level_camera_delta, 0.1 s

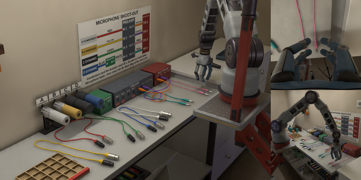R 395 788 1929, 0 100 -1, 69 1 72, 24, tips 18 -20 147, 18 20 146, -18 20 146, -18 -20 147. Base. Camera 866, 0 41 91, 100 0 0

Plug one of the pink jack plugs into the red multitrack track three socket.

R501507499501499501498t500502500i500499500m500499500r500502500
